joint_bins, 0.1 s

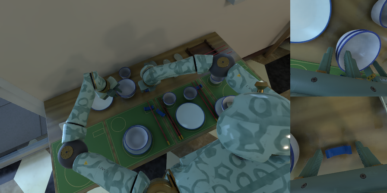R joints 119 -9 -112 63 118 -81 96, 628 80 21, 25 0 -97, -1 -100 0, 74. L joints 113 48 -94 81 -101 90 20, 647 256 73, 8 -31 -95, 24 -92 32, 26. Torso joints 135. Base. Camera 212 209 784, 44 -10 -89, -40 -91 -9

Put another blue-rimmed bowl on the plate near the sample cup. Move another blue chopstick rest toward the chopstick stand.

128 128 128 128 128 128 128 171 128 128 128 128 128 128 128 60 128 128 128 128
